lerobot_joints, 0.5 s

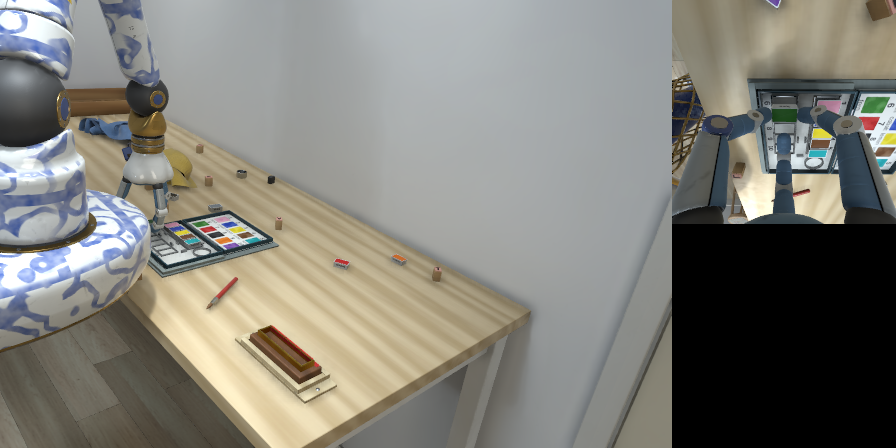R joints -53 33 -18 134 34 17 35, 313 193 42, 0 -1 -100, 87 -49 0, 32, tips 0 -24 146, 21 13 146, -19 11 146. Torso joints 572. Base. Camera -121 -761 517, 65 65 -40, 74 -67 12
{"j1.pos": -53.5, "j2.pos": 33.2, "j3.pos": -17.6, "j4.pos": 134.5, "j5.pos": 33.6, "j6.pos": 16.8, "j7.pos": 35.2, "grip.pos": 22, "thumb_x.pos": 0.0, "thumb_y.pos": -24.3, "thumb_z.pos": 146.5, "index_x.pos": 21.4, "index_y.pos": 13.1, "index_z.pos": 146.4, "middle_x.pos": -19.3, "middle_y.pos": 11.0, "middle_z.pos": 145.5, "t1.pos": 572.4, "forward.pos": 0.0, "left.pos": 0.0, "turn_left.pos": 0.0}

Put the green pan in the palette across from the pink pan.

{"j1.pos": -51.9, "j2.pos": 35.0, "j3.pos": -15.6, "j4.pos": 133.9, "j5.pos": 34.6, "j6.pos": 15.3, "j7.pos": 34.3, "grip.pos": 20, "thumb_x.pos": 0.0, "thumb_y.pos": -22.5, "thumb_z.pos": 145.9, "index_x.pos": 19.3, "index_y.pos": 10.4, "index_z.pos": 145.4, "middle_x.pos": -19.4, "middle_y.pos": 11.0, "middle_z.pos": 145.5, "t1.pos": 572.5, "forward.pos": 0.0, "left.pos": -0.1, "turn_left.pos": 0.0}
